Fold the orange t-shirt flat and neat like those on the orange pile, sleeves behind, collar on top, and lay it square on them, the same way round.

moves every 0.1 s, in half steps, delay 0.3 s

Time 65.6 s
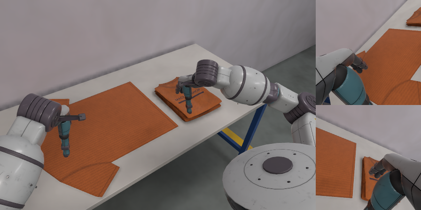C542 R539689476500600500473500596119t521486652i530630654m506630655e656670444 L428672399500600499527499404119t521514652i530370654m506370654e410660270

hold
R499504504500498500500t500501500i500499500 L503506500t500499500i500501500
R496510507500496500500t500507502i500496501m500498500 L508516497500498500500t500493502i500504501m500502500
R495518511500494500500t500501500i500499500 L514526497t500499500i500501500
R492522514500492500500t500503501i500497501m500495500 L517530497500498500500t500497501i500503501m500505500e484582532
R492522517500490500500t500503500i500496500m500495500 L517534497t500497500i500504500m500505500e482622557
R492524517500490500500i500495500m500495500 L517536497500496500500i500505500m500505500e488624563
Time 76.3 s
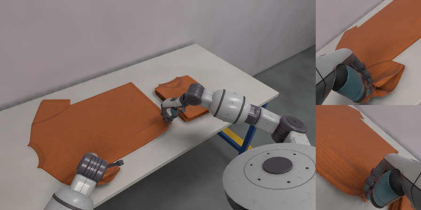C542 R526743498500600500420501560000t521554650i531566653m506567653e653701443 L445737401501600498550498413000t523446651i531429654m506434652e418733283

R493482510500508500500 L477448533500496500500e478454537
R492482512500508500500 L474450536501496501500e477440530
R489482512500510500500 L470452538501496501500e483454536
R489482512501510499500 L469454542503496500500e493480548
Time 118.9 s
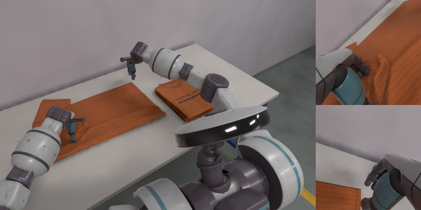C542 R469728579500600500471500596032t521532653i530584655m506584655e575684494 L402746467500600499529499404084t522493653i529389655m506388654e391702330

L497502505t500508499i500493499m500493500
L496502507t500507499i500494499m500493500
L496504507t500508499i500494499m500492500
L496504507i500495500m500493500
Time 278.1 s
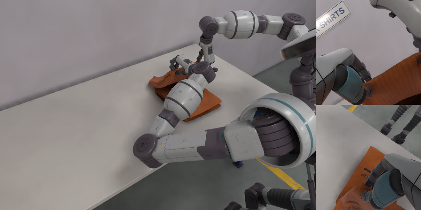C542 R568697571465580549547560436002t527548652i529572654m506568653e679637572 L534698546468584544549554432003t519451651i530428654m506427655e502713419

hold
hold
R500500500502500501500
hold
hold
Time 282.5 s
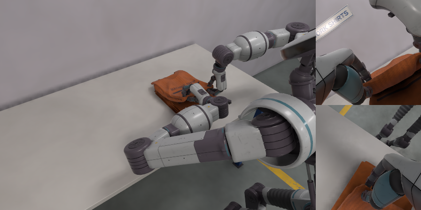C542 R586723545463578551546563437002t527548652i529572654m506568653e691648572 L552724521464579550547561437003t519451651i530428654m506427655e493704406

R518522476502500501500 L520524475
R517520478 L516522477502500501500
R515516478 L513518480
R512514482 L511514483502500501500
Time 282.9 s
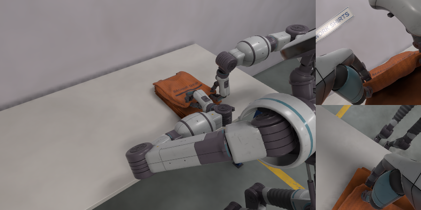C542 R590728540462577551545564437002t527548652i529572654m506568653e692651572 L556729515463578551546563438003t519450651i530428654m506427655e495708403

R508510488e500498500 L510510490
hold
L500500500
hold
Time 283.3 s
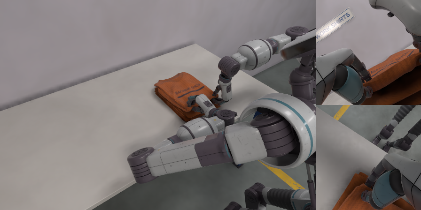C542 R593732536462577552545564438002t527548652i529572654m506568653e693653572 L559733511463577552546564438003t519450651i530428654m506427655e497712400

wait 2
R501502498 L502502497
R503504495 L503504495501500503500
R504506493 L504508493
R507506493 L504508493
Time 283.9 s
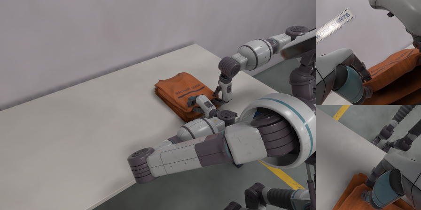C542 R593732536462577551545564438002t527548652i529572654m506568653e693653572 L559733511463577552546564438003t519450651i530428654m506427655e497712400

R506506494503500499500 L504508493e502502501
R504504493 L504506493e501500503
hold
R501500498
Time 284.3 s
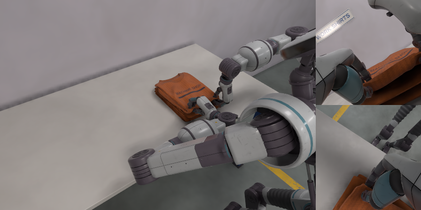C542 R594733535462577552545564438002t527548652i529572654m506568653e694653572 L560734510462576552545565438003t519450651i530428654m506427655e498713399

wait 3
Rt498520493i500485495m500496498 Lt504483494i500514495m500508497
R501498498498500499500t496510496i500492497m500500499 L501498498t503493498i500508497m500504498
R501496498t495497500i501501500m500506501 L501498498498500499500t502506501i500499499m500498499
Rt495495501i501501500m500504501 L501498498t502508502i500498500m500499499
R501498498497500501500t495491501i501505500m499507501 L501498498t502511502i500494501m500495500
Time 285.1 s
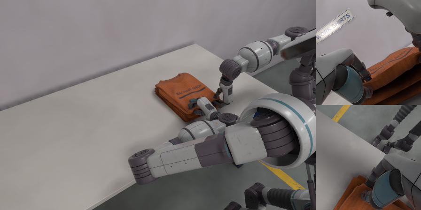C542 R594734534462576552545565439002t527548652i529572654m506568653e693654572 L561735509462576552545565438003t519450651i530428654m506427655e498713400

R501498498t497494501i500503500m499504501 L501498498498500499500m500497500
R501498498498500499500t498492500i500506500m500506500 L501498498t501510501i500494501m500495501
Rt500499500i500501500m500501500 L500498500t500507501i500499500m500499500
R500498500t501497500i500504500m500503500 L500498500498500499500t500510500i500497499m500497500
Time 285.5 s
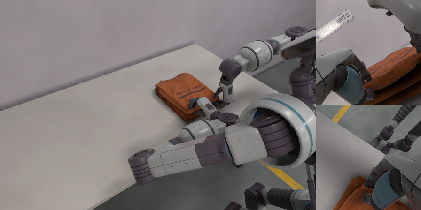C542 R595733534463577551545564438011t522543653i530574654m506574654e694654572 L561734509462577551545564438013t521458653i530425654m505425654e498713400

R500498500498500499500t501500500i500501500m500501500 Lt500506500i500500499m500499500
R501498498t501496500i500505500m500505500 L502498501t500508500i500496500m500496500
R501498498t500499500i500501500m500501500 L501498498498498499500
R501498498498500499500t500496500i500504500m500504500 L501498498i500494500m500494500
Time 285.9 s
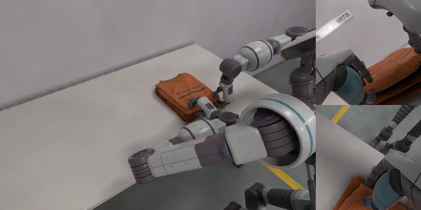C542 R595733533463578551546563437021t521537653i530578654m506578654e694653572 L561734509463578551546563437024t522465653i530421655m505421654e497713400

Rt500494500i500506500m500506500 L500498500t500501500i500495500m500495500
R500498500 Lt500499500
hold
hold
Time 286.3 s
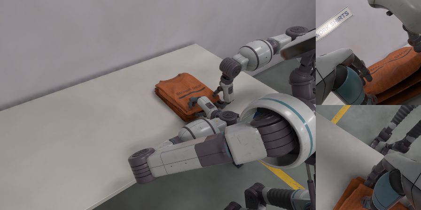C542 R595732533463578550546562437026t521535653i530581654m506581654e694653572 L561734508463579549547562437036t522473653i530417655m505417654e498713400

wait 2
B496500500
B483500500
B468500500
L506494492 B458500500
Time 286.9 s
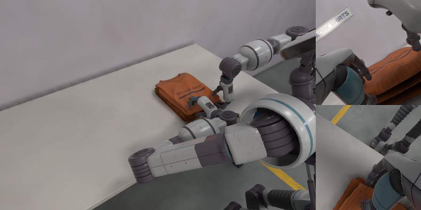C542 R595732533464579550546562436038t521529653i530587654m506587654e694653572 L561733509463579550547562437039t522472653i530413654m505413654e498713401

B460500500
B473500500
hold
hold
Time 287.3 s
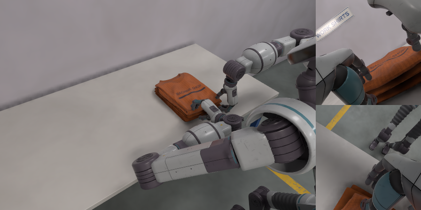C542 R601732525464579550546561436038t521529653i530587654m506587654e700653563 L567734501463579549547562437039t522472653i530413654m505413654e504713392

hold
hold
hold
hold
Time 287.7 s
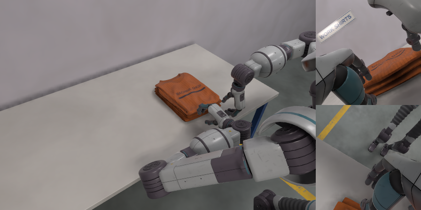C542 R606731518463578550546562437038t521529653i530587654m506587654e704653558 L573733493463578550547562437039t522472653i530413654m505413654e508713386

hold
hold
hold
hold
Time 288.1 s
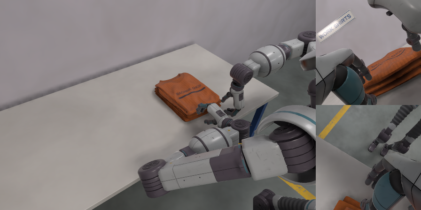C542 R606732519464579550546562436038t521529653i530587654m506587654e704653558 L572733494463578550547562437039t522472653i530413654m505413654e508713387

R503494502497506501500t500499500i500501500 L494490506498504499500i500499500m500499500
R506490506493512503500t500498500m500501500 L485482512496510499500t500501500i500498500m500498500
R506486509491518503500i500501500 L475476515493512500500t500502500i500497500
R508484510488520504500 L473476515493514500500t500501500i500499500
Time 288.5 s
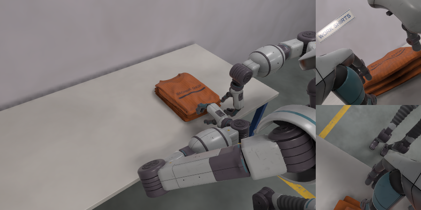C542 R605732519464579550546562436038t521529653i530587654m506587654e704653558 L572733495463579550547562437039t522472653i530413654m505413654e508713387

R508482513488522504500t500498500i500502500m500502500 L467472516492516497500t500502500i500498500m500498500e464438471
R510482514488524504500 L461472515492518497500e463428463
R509482516487524505500t500498500i500502500m500502500 L456468516491520499500t500503500i500497500m500497500
R509482518487526505500 L449468514489522498500t500501500i500499500m500499500
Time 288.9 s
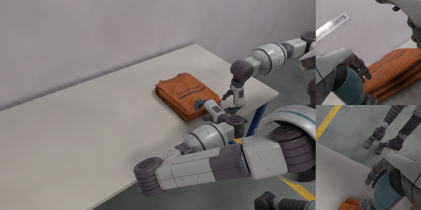C542 R607729521468581549538558428041t521528653i530588654m506588655e709653557 L568729498467581549542559431042t522473653i530411654m505411654e504706384

R510480524487528505500t501498500i500502500m500502500 L443468512489522498500t500503500i500498500m500498500
R510480524484528506500i500501500 L438468509491522496500t500501500
R513480528484530506500t500498500i500502500m500502500 L434470508491522496500t500503500i500497500m500497500
R513480531484530506500 L429470505489524498500t500501500i500499500m500499500e484418431
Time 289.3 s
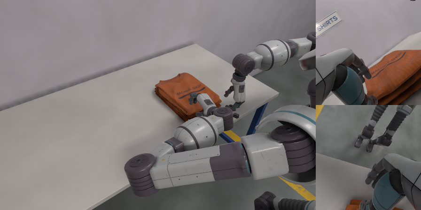C542 R609726524473585546522552418044t521526653i530590654m505590655e716652556 L559724501474584547532554422046t522475653i530409655m505409654e496692376

R511482534481532507500t500498500i500502500m500502500 L425472504488524497500t500503500i500498500m500498500e488418436
R510482538481532507500m500501500 L421472502488524497500t500501500e493424439
R512482542483534508500t500498500m500502500 L420476501488524497500t500503500i500497500m500497500
R513480545483534508500i500501500e547494484 L416478499488524497500t500501500i500499500m500499500
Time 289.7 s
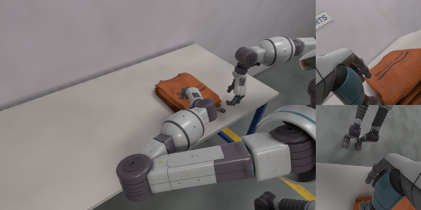C542 R612722529479589542502543410048t521524653i530592654m505592655e725652554 L547718502482588544520547414050t522477653i530406655m505406655e492676363

R514482548481534507500t500498500i500502500e544494484 L415480498488524497500t500503500i500497500m500497500
R512484549481532507500 L415482498488524497500t500501500i500499500m500499500
R512486549482532505500t500498500m500501500 L417486497489524498500t500503500i500497500m500497500
R513486552484534506500 L421486499491522496500t500501500i500499500m501500500
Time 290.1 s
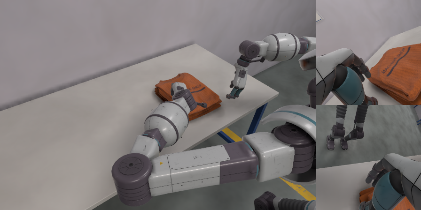C542 R614718537484593534478530407052t521522653i530594654m505594655e734652551 L531713503490592538506539408055t521479653i530404655m505404655e491662352

R512486557483534508500t500498500i500502500m500502500 L423490499491520496500t500503500i500497500m500497500
R513486559483534508500i500501500 L426492498489520498500t500501500i500499500m500499500e497472508
R512488561483532508500t500498500i500502500m500502500 L432494497489520498500t500504500i500497500m500497500
R512490561484532506500 L435494500489518498500t500501500i499500500m500499500
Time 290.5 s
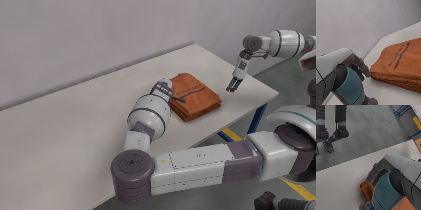C542 R617715547487596525455517412055t521521653i530595654m505595655e742652548 L514710502498595533491532406059t521481653i530402655m506402655e491653349

R512490564484532506500t500498500i500502500m500502500e516496491 L441498498491516499500t500503500i500497500m500497500
R511492563484532506500m500501500 L445500499491516499500t500501500i500499500m500499500
R512492564484532506500t500498500i500502500m500502500 L452500499493514500500t500503500i500497500m500497500
R512494564484530506500i500501500m500501500 L461500500494512498500
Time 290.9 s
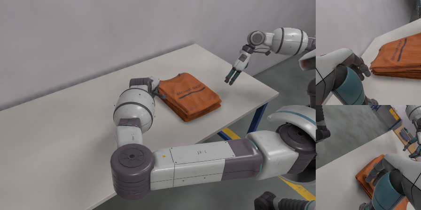C542 R620712559488598516435504424058t521519653i530597654m505597655e747653545 L500709501503597526479526406064t521484653i530400655m506400655e491650351

R512494564487528505500t500498500i500502500m500502500 L477500502496508499500
R511496563487526505500i500501500m500501500 L490500500i500499500
R508494559487526505500t501498500i500502500m500502500
R510496557488524504500m501501500
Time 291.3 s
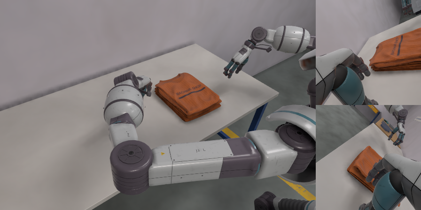C542 R622711571486599506420493440062t521517653i530599654m505599655e750653544 L490709501506598521470522407068t521486653i530398655m506397655e490651355

R507498553489522505500t500498500i499502500m501502500e500498500
R506498552489522505500t500499500m500501500
R506498548491520503500t500498500i500502500m500502500
R506498541493516503500t500498500
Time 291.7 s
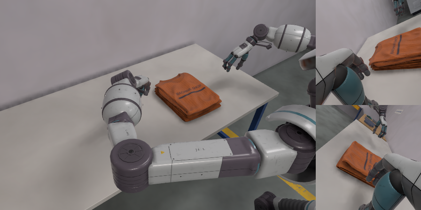C542 R624710583484599499411485457065t521515653i530601654m505601655e750654544 L489709501507598520468521408070t521487653i530397655m506397655e490651356

R504500527496510502500
hold
R500500500
hold
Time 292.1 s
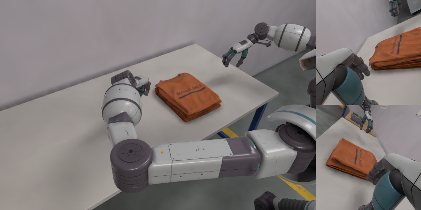C542 R625709593481598494407480471069t521514653i530602654m506603655e750654544 L489709501507598520468521407070t521487653i530397655m506397655e490651356

hold
hold
Lt504499500i500496500
Lt534481499i501485499m500488502
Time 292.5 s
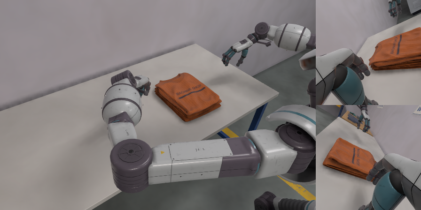C542 R625709594480598494406479473070t521513653i530603654m506603655e750655544 L489709501507598520468521407070t521487653i530397655m506397655e490651356

Lt562452485i504451486m500465500
Lt565425464i506438473m500436488
Lt531412446i506451474m501434476
Lt488425450i504476482
Lt478455468i502490491
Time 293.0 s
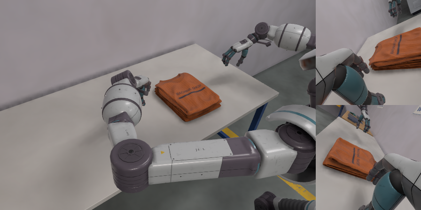C542 R625709594480598494406479473070t521513653i530603654m506603655e750655544 L489709501507598520468521407069t554471653i531379653m506383657e490651356

Lt485483488i501492491m500490490
Lt494495496m500492492
Rt504502501i500504500m500501500
Rt534519500i501515499m500512502 Lt498499500
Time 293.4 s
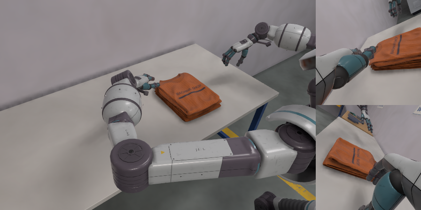C542 R625709594480598494406479473070t521513653i530603654m506603655e750655544 L489709501507598520468521407037t584382598i537330627m506320635e490651356

Rt562548486i504549486m500540500
Rt564575463i506562473m500564487
Rt531588445m500569473
Rt494573449i503525482m500547472
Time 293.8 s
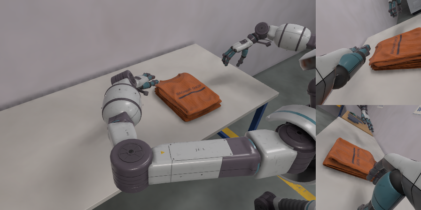C542 R625709594480598494406479473070t530516655i530608654m506605655e750655544 L489709501507598520468521407035t572372591i538323619m506311626e490651356

Rt480543470i502511490
Rt489516487i502508491m501508492
Rt492506497
R489504498t495503499 L506504509501502498500
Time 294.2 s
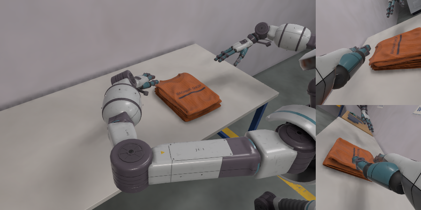C542 R625709594480598494406479473054t595597612i536667630m506676639e750655544 L489709501507598520468521407035t573372591i538323619m506311626e490651356

R468510493499498502500m500501499 L519510525501504498500
R446516487498494503500i500501500m500502497 L530518542504508498500
R432522486497492505500e454512522 L535524555504512498500e495514550
R426526484498492506500e448514523 L537528559505514496500e495518557
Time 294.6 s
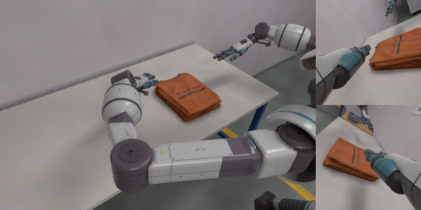C542 R625709594480598494406479473036t575627591i538677620m507690626e749655544 L489709501507598520468521408035t573372591i538323619m506311626e490651357

R422528483497492508500e444518522 L542528562505514496500e497522561
R421530481497492508500i500500499m500502497e441524520 L543530561506516494500e499530562
R421532481497492508500m500502497e439528519 L545534562508516496500
R423534482496490509500i499500500m500502497e438532516 L541538561508518496500
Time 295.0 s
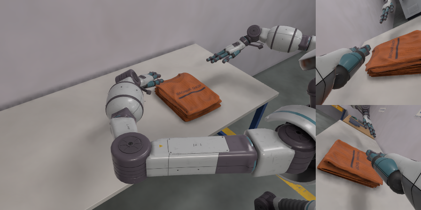C542 R612713591477597491408476469036t573628592i538678619m507689627e740657548 L496713511510597522462524411035t573372591i538323619m506311626e489654367

R426538484496490509500m500502498e437534515 L540540559508518496500
R431540485496490509500i500500501m500503496e439536512 L538540555508518496500
R435540485496490509500e441538508 L536542551508518496500
R441538487496490509500e443538505 L532540546508518496500
